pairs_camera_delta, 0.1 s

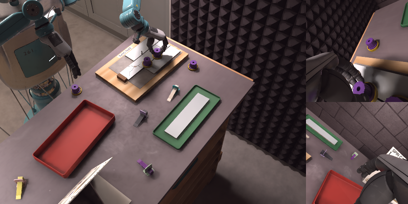R -309 -133 1235, 3 62 79, 69 56 -47, 96, tips 15 -12 123, 21 106 124, 4 106 125. L 19 -231 1531, 3 62 79, -96 24 -15, 21, tips 15 -28 124, 24 -64 124, 7 -65 125. Base. Camera 1130, -3 -62 -79

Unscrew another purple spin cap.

R: position x=+0 y=+0 z=+0 | L: position x=+0 y=-1 z=+0 rotation rx=-0.4 ry=-16.2 rz=-21.0 grip=-15 thumb thumb_x=+2 thumb_y=-22 thumb_z=-7 index index_x=-2 index_y=+9 index_z=-2 middle middle_x=-1 middle_y=+10 middle_z=-4
